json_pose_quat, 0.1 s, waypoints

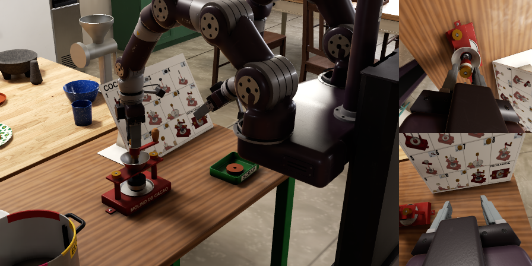R 508 -167 1047, 71 3 -70, 4 -100 0, 70. L 528 136 1054, 0 1 -100, 87 -50 -1, 36. Base. Camera -499 1088 1786, 57 -69 -45, -77 -64 0
{"right": {"position": [0.508, -0.167, 1.047], "rotation": [0.010, -0.922, -0.017, -0.387], "gripper": 0.070}, "left": {"position": [0.528, 0.136, 1.054], "rotation": [0.003, -0.866, -0.500, 0.000], "gripper": 0.036}, "base": [0.000, 0.000, 0.000]}

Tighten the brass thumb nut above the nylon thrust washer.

{"right": {"position": [0.509, -0.168, 1.046]}, "left": {"position": [0.529, 0.136, 1.055], "rotation": [0.004, -0.631, -0.776, 0.002], "gripper": 0.037}, "base": [0.000, 0.000, 0.001]}
